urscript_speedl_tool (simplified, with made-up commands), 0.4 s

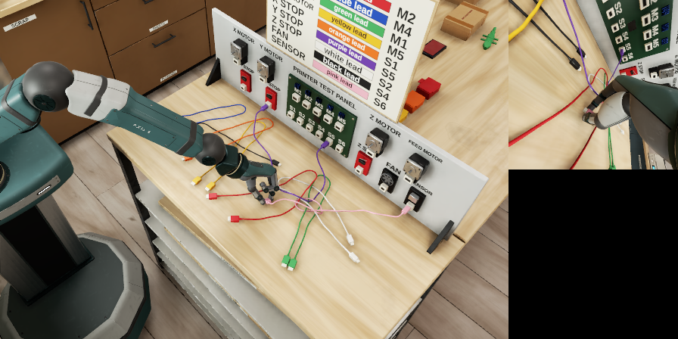R 24 993 686, 20 92 -34, 88 -1 48, 0, tips 16 36 124, 16 59 126, 6 44 68. Base. Camera 1009, -1 78 62, 100 1 0

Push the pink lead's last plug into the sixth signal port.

speedl(in_tool([0.003, -0.001, -0.001, -0.23, -0.56, -0.40]), a=5)
rq_move(255)
set_thumb([0.003, -0.001, 0.001])
set_index([0.000, 0.000, 0.000])
set_middle([0.000, 0.000, 0.000])
set_base([0.000, 0.000, 0.000])
